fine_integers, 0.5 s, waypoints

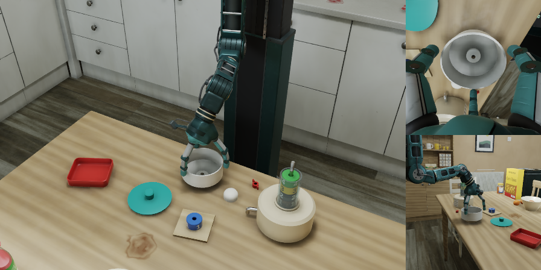R 385 83 80, 1 0 -100, -98 21 -1, 138, tips 0 -78 153, 67 39 153, -66 38 153. Camera 1231 670 1009, -64 -44 -63, -56 83 -1
38491,8322,7964,-19719,24404,-49,13799,0,-7848,15284,6719,3879,15278,-6565,3790,15297

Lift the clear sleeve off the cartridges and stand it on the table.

38490,8324,9258,-19725,24405,-40,14657,0,-8146,15276,7129,4112,15277,-7059,4013,15292
